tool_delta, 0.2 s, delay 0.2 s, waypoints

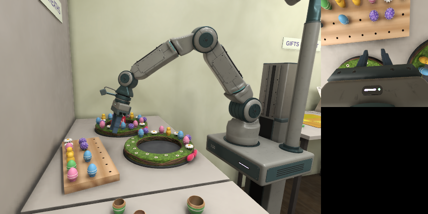R -198 255 772, -27 95 -14, -46 0 89, 38. Base. Camera 358, 1 19 98, 100 -3 0

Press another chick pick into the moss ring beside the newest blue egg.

R599472532500500496500
